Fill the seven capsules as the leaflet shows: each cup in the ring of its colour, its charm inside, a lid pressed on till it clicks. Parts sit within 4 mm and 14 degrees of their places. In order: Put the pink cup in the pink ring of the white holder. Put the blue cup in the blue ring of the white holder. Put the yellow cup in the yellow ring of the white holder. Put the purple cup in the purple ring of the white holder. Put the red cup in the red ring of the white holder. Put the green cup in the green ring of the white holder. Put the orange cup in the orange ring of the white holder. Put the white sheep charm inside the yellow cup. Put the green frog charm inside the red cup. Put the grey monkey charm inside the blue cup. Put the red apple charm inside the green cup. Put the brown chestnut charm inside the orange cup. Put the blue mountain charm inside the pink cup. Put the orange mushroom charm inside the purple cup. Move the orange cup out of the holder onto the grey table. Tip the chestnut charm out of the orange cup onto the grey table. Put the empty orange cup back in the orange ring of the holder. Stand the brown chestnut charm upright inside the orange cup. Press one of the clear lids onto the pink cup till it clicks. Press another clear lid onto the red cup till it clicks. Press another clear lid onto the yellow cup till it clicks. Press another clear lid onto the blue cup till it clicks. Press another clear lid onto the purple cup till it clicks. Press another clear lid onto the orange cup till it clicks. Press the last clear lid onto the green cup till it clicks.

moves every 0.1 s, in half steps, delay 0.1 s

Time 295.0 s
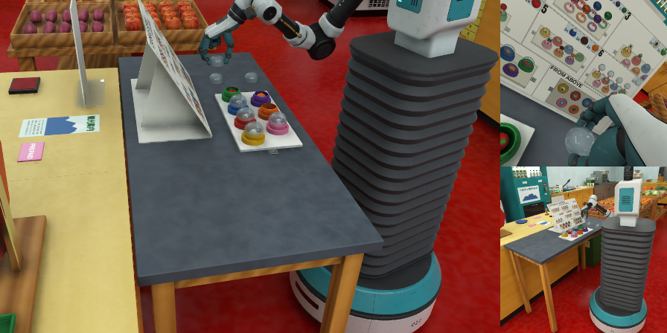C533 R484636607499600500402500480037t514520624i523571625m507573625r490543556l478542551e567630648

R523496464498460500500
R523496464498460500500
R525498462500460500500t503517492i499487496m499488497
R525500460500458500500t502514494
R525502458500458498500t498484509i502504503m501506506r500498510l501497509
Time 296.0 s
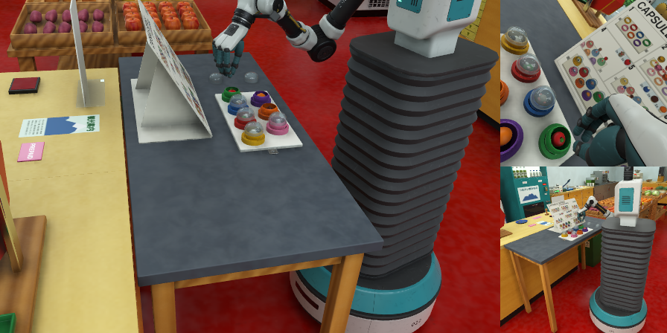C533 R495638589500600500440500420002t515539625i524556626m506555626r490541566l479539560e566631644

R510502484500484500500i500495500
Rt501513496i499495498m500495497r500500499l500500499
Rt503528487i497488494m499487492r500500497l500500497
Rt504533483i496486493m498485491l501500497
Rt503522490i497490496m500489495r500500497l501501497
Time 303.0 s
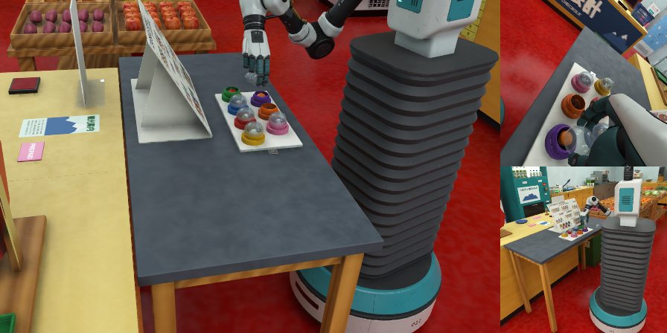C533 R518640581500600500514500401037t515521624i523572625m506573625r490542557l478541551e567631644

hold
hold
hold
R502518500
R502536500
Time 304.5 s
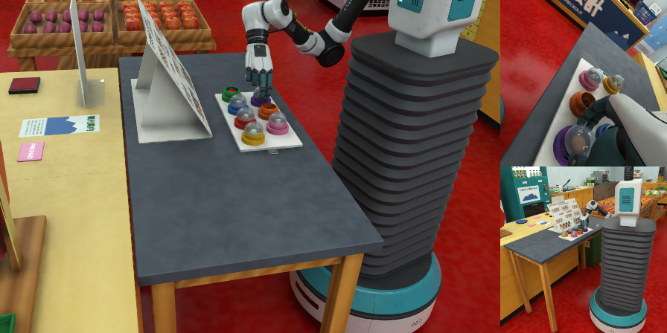C533 R519650581499600500515500401040t515518624i523572625m506573624r490542556l478542551e573634642

R500506500
R500494500
R502482500
R502474500
R502478500
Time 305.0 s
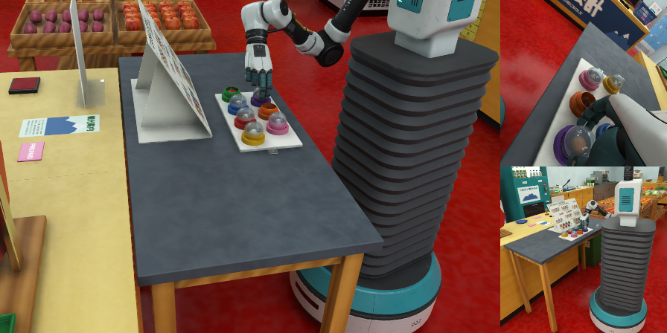C533 R518648581500600500515500401041t515517624i524573625m506574625r490542556l478542551e571633643

hold
hold
R502496498
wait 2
R502502498
R504508498
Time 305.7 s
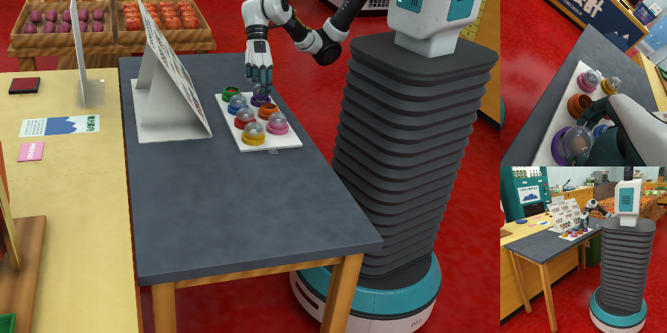C533 R519646581500600500515500401042t515517624i524573625m506575625r490542556l478542551e571633643

R504510498
R502510500
R502506500
R502504500t503535490i498483496m499483495
R502500498t501512498i499494499m500494499
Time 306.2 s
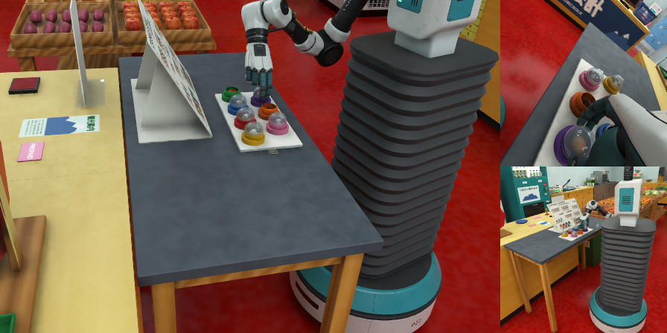C533 R519649581500600500515500401042t515517624i524573625m506575625r490542556l478542551e572634643

R502500498t500499500i500501500m500501500
Rt500497500i500503500m501503500
Rt500496500i500505500m500505500
Rt500492500i500510500m500510500r500500503l501498502
Rt500495500i500507500m500506500r500499504l500499503
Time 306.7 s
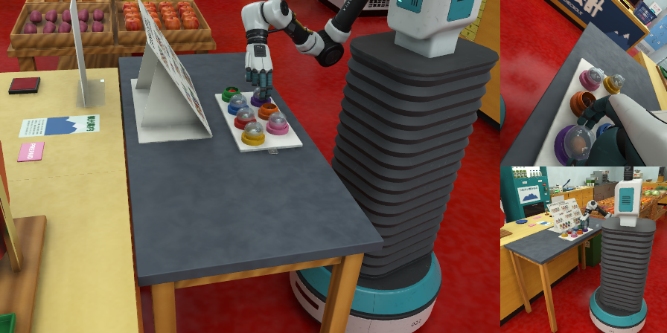C533 R519649581500600500515500401051t514512624i523577625m506579625r490542556l478542551e573634643

Rt500499500i500503500m500502500r500500505l501498505
R502486498500496500500t501502500m500498500r500500504l500499503
R502464498500488500500r500500504
R500444512500480502500t500499500i500503500m500502500r500500502l500500502
R496438532500472502500t500498500r500500502
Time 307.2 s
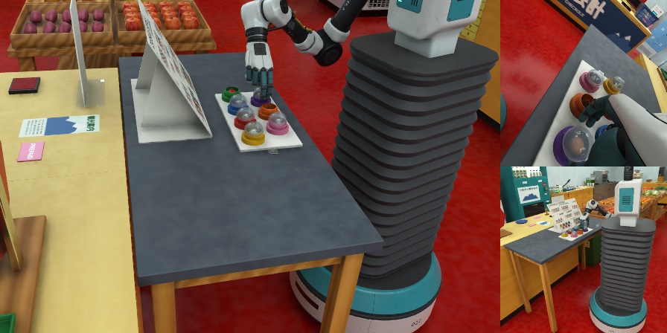C533 R519645581500600500520500402058t515510624i524583625m506583625r490542563l478540556e568632644

R493452560500466500500i500502500
R489474582500464498500r500499501l500500502
R489492600500464498500r500499501
R487498606500466498500
R487504604500470500500r500499501
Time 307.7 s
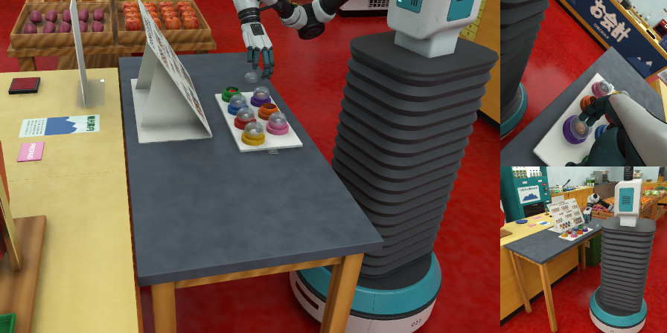C533 R516637598499600500545501411062t515508624i524585625m506585625r490541565l478540559e558615667

R487512598500472500500
R489522590500472500500l501499500
R489528582500470500500
R491526570500472500500
R493520552502478500500
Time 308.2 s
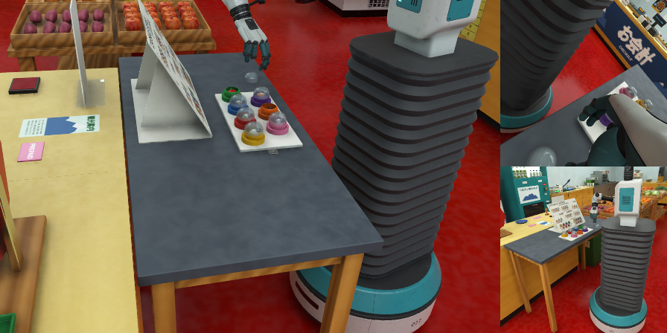C533 R513642622499600500567500426062t515508624i524585625m506585625r490540566l479539559e557594686

R498512532502486500500
R500504514
hold
hold
R502498498
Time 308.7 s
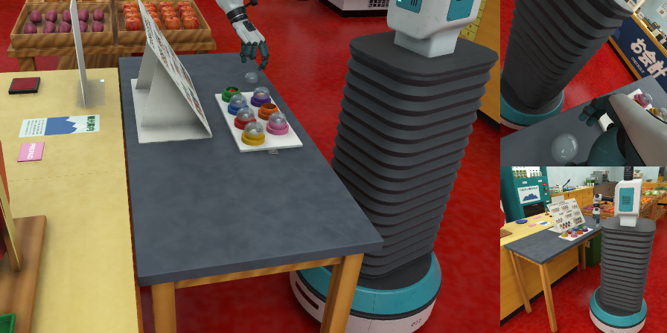C533 R512645630500600500575500434062t515508624i524585625m506585625r490540566l479539559e557593687

R502502498
R502516498
R502532498
R502542496
R502542496
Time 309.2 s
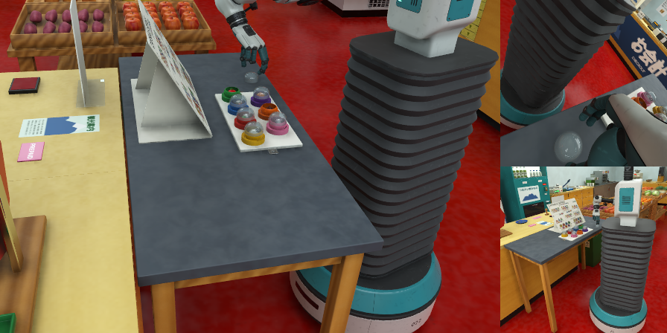C533 R512651630500600500575500433062t515508624i524585625m506585625r490540566l479539559e558599684

R502534498500500500500
R502524498t500505500i500495500m500495500
R502514498
Ri500495500m500495500
Rt500504500i500495500m500495500
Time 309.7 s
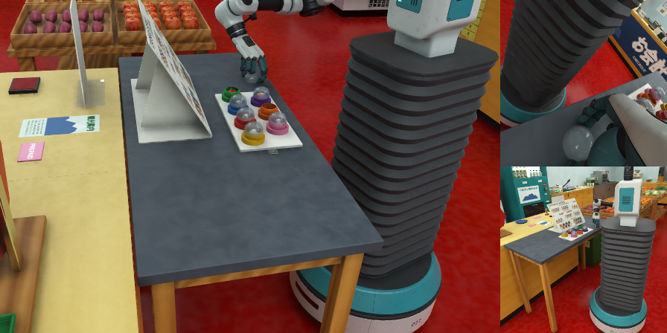C533 R512657630500600500575500434054t515512625i524580625m506581625r490540566l479539559e560604681

R500500500t500504500i500495500m500495500
Rt500504500i500495500m500495500
Rt500504500i500495500m500495500
Rt500499500i500495500m500499500
R502490498500502500500i500494500
R502470498500506500500t500506499i500497499m500497499
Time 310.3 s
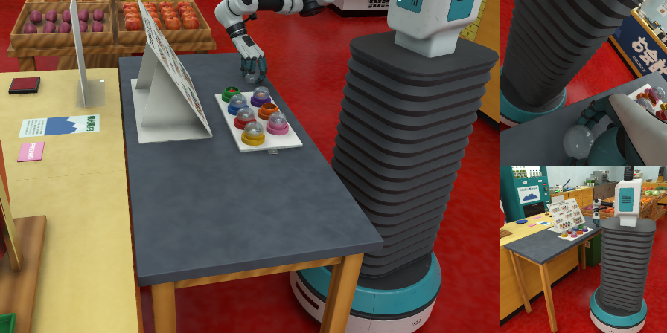C533 R512657630500600500575500433047t515514625i524575626m506576625r490540566l479539559e560604681

R500446492500512500500t501523496i499492498m500490497r500500498l500501498
R496424482502518500500t503538489i498485496m500483494r500500497
R493418462500522500500t504544485i498480495m499480493r500500497l501500497
R489424442500524500500t504541485i498479494m499479493r500500497l501501498
R487442428500524500500t504541485i497477493m499477492r500500497l501501498
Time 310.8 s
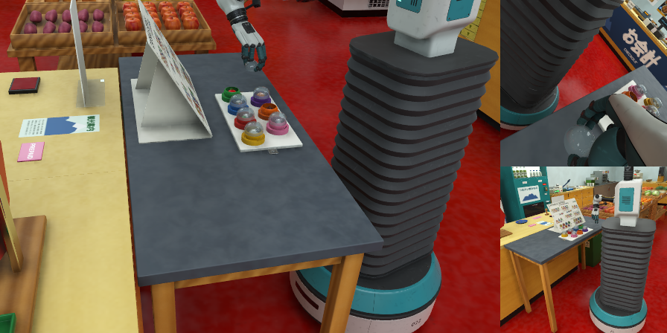C533 R510642625500600500565500424039t515520624i524573625m506574625r490540563l479539557e556593686

R485462422500522500500r500500497l500500498
R485478432500518500500r500500497l500500498
R489488448500514500500
R494494468500508500500t505541484i498479494m500480493r500501497l500501498
hold
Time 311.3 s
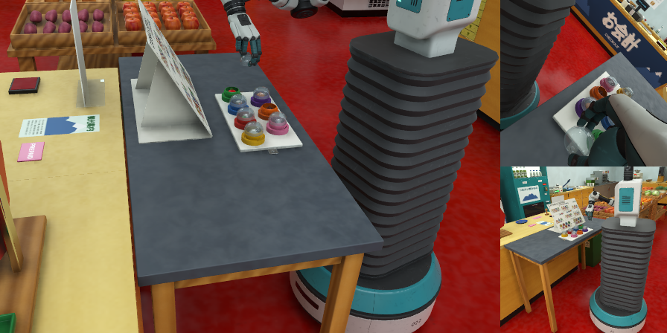C533 R507635609500600501551500414037t515520624i523572625m506572624r490540559l479540554e553607672

hold
Rt504541484r499501499l500501498
hold
B500500501
Rr500502499 B498504510
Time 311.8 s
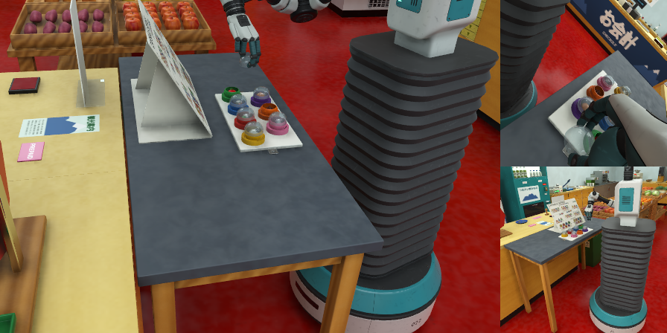C533 R507635608500600500551500414037t515520624i523572625m506573625r490541556l478542551e553607672

B496510526
B492516543
B490521556
R504494496 B488524564
B488525565
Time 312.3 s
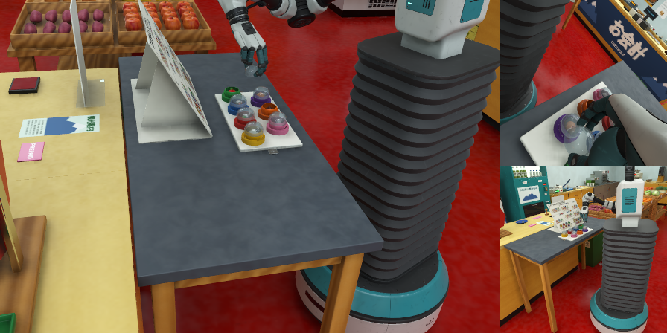C533 R514635583500600500564500423037t515520624i523572625m506573625r490543556l478542550e549607653

R500498502 B489523560
B491518549
B494512533
B498505515
hold
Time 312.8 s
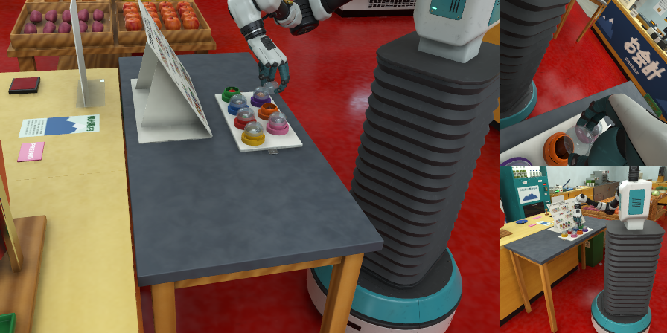C533 R524635561500600501575500434037t515520624i523572625m506573625r490543556l478542550e548607636

hold
hold
hold
hold
hold
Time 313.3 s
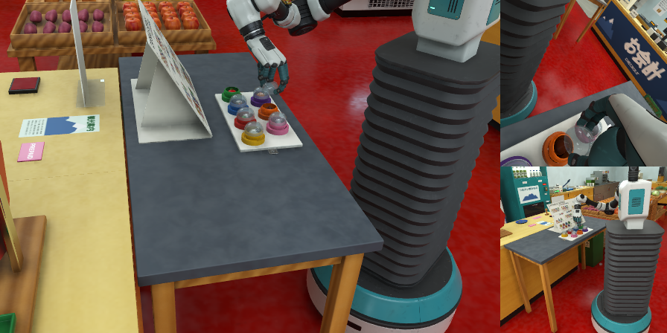C533 R524635561500600500575500434037t515520624i523572625m506573625r490543556l478542550e548607636

hold
hold
R502518500
R504538500
R504550500
